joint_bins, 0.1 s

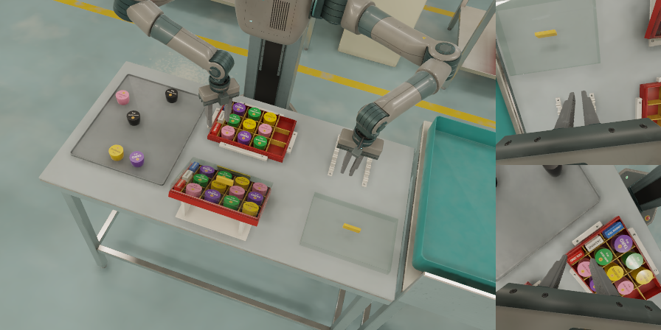R joints 104 20 -107 108 -82 74 39, 541 -33 74, 1 1 -100, -72 70 0, 56. L joints 107 62 -110 97 -83 84 35, 596 447 103, 0 0 -100, 2 -100 0, 17. Torso joints 638. Base. Camera 1521 318 1277, -57 -13 -81, -33 94 8

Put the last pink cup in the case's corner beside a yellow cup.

130 142 125 134 126 128 121 112 128 128 128 128 128 128 128 34 128 128 128 128
